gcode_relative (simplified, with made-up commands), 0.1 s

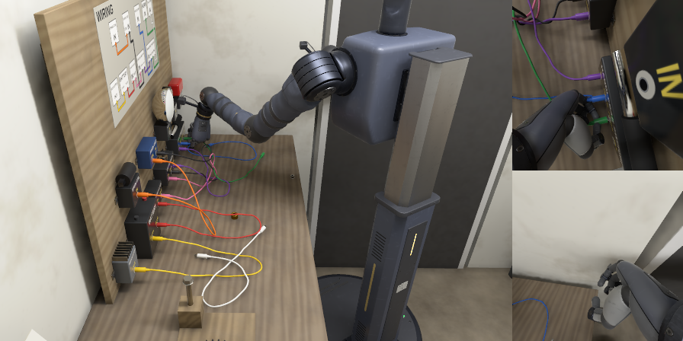R 524 -61 215, 22 49 -84, 75 -64 -18, 11, tips 17 28 107, 17 66 108, 6 43 74, -10 41 66, -21 39 59. L 688 345 39, 75 13 -65, 66 -26 71, 0, tips 15 -36 106, 18 -56 108, 6 -45 63, -10 -43 56, -22 -42 51. Base. Camera -735 885 781, 74 -45 -51, -51 -86 1

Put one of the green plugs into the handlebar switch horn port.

T1 G91 G1 X0.0 Y0.0 Z0.0 A0.0 B0.0 C0.0 S11.4
T2 G91 G1 X1.1 Y2.2 Z0.0
